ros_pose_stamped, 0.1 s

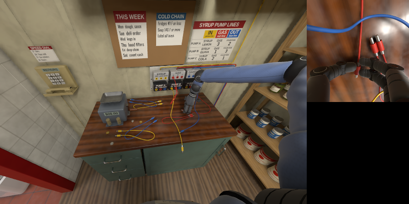R 767 -398 913, -2 16 -99, -95 30 6, 5, tips 0 -15 158, 15 11 159, -15 13 160. Base. Camera 142 -20 1606, 75 -10 -65, -13 -99 0
pose: {position: {x: 0.7673, y: -0.3979, z: 0.9135}, orientation: {x: -0.586, y: 0.807, z: 0.068, w: 0.040}}
gripper: {position: 0.0048}
thumb: {thumb_x: 0.0000, thumb_y: -0.0149, thumb_z: 0.1584}
index: {index_x: 0.0152, index_y: 0.0114, index_z: 0.1591}
middle: {middle_x: -0.0152, middle_y: 0.0135, middle_z: 0.1598}
base: {forward: 0.0000, left: 0.0000, turn_left: 0.000}

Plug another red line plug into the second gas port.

pose: {position: {x: 0.7487, y: -0.3776, z: 0.9460}, orientation: {x: -0.555, y: 0.828, z: 0.071, w: 0.038}}
gripper: {position: 0.0000}
thumb: {thumb_x: 0.0000, thumb_y: 0.0029, thumb_z: 0.1470}
index: {index_x: 0.0152, index_y: -0.0024, index_z: 0.1512}
middle: {middle_x: -0.0152, middle_y: -0.0030, middle_z: 0.1513}
